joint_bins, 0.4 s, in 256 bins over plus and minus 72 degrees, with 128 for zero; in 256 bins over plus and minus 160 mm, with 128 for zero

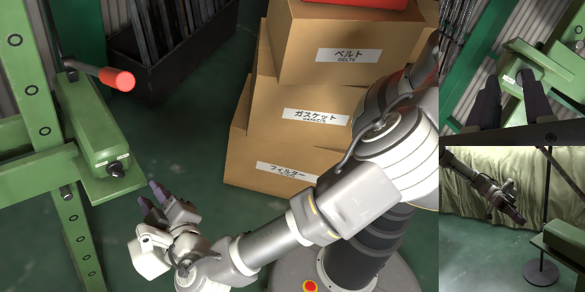R joints -89 90 -35 62 -34 66 89, 404 448 880, 83 -48 -29, 18 72 -66, 28. Torso joints 216. Camera 82 814 1606, 30 -57 -76, -84 -54 7

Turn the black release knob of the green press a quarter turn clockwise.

131 138 124 111 125 140 124 76 128
